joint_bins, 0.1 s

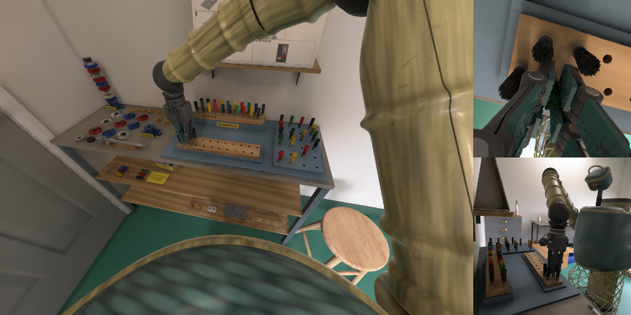R joints 134 -14 60 90 -39 -60 74, 561 344 75, 1 0 -100, 5 -100 0, 9. Torso joints 419. Base. Camera 125 19 487, 66 17 -73, 25 -97 0

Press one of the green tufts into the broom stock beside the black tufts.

130 129 129 128 129 128 128 45 128 128 128 128
